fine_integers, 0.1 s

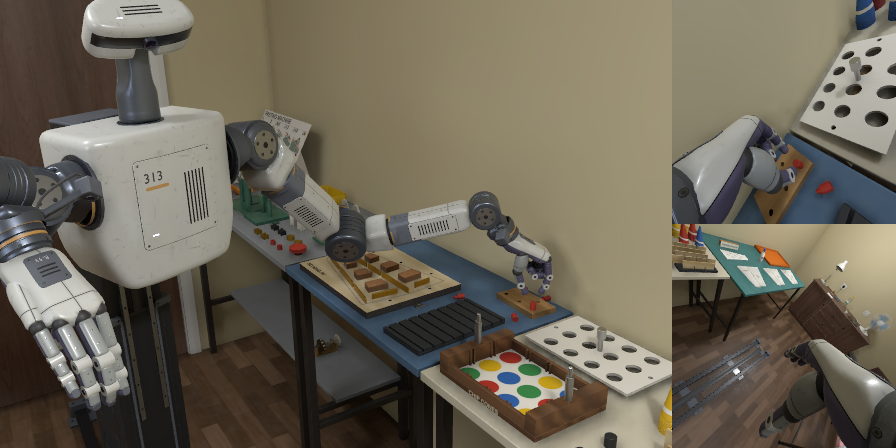R 445 -369 368, 0 0 -100, 100 0 0, 96, tips 15 -12 123, 21 106 124, 4 106 125, -13 107 122, -28 104 102. L 491 677 67, 4 3 -100, -78 -62 -5, 12, tips 15 -28 124, 15 -65 126, 6 -44 74, -10 -40 66, -21 -39 59. Base. Camera 1075 -665 751, -62 71 -34, 76 65 -5
44512,-36851,36848,22202,22222,-9,9600,1493,-1202,12307,2112,10564,12424,394,10632,12533,-1255,10668,12163,-2814,10435,10223,49107,67720,6709,-27920,13427,-305,1200,1502,-2764,12425,1518,-6542,12556,650,-4385,7396,-983,-4000,6590,-2140,-3902,5942,0,0,0

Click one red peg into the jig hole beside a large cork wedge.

44454,-36825,36882,22203,22222,5,9600,1492,-1200,12307,2112,10562,12425,393,10631,12533,-1256,10666,12164,-2815,10434,10224,49237,67783,5909,-27926,13341,-293,1196,1497,-2763,12426,1499,-6574,12556,646,-4376,7397,-979,-4000,6569,-2108,-3908,5871,-1,1,-3
